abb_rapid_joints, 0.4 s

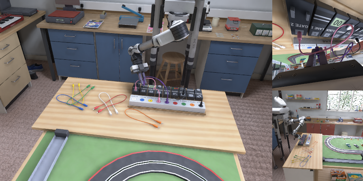R joints -7 108 120 131 113 98 22, 598 -174 110, 60 40 -70, -55 84 1, 12. Torso joints 675. Base. Camera 1771 -43 890, -80 -12 -58, -17 99 2
MoveAbsJ [-6.5,108.1,119.8,131.0,113.1,98.4,21.6], vmax, fine, tool0;
g_MoveTo 11.8;
Set_torso [674.6];
Set_base [0.0,0.0,0.0];

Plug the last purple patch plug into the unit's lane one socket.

MoveAbsJ [-4.5,105.2,123.7,130.0,116.8,97.9,19.7], vmax, fine, tool0;
g_MoveTo 0.0;
Set_base [0.1,0.0,0.0];
